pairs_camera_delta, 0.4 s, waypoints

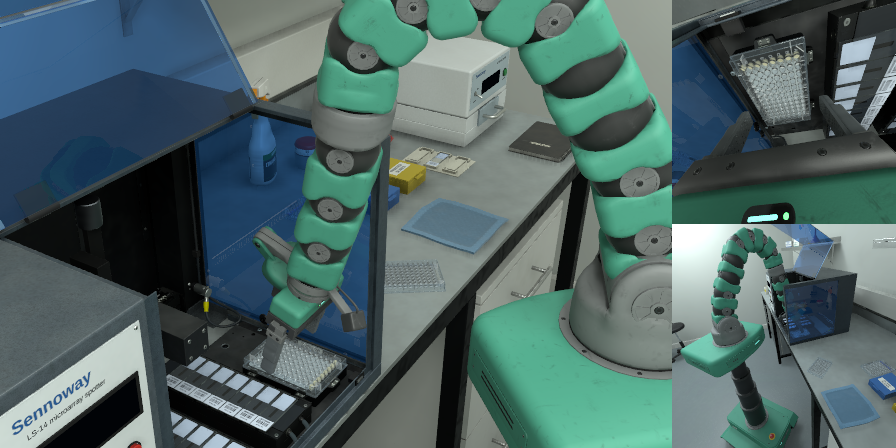R -65 171 1194, -25 73 64, -54 45 -71, 94. Camera 800, 1 -87 -49

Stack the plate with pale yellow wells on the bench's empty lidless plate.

position x=+3 y=+17 z=+14 rotation rx=+0.1 ry=+0.0 rz=+0.0
